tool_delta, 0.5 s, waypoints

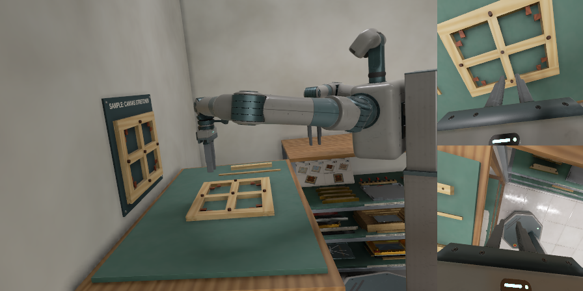R 475 340 1667, -1 100 0, 100 1 -3, 33. L -67 318 1288, -1 100 1, -26 0 -97, 30. Base. Camera 1314, -2 17 98, 99 12 0

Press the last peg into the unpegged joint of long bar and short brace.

R500499500 L501500498500501500500 B500500500
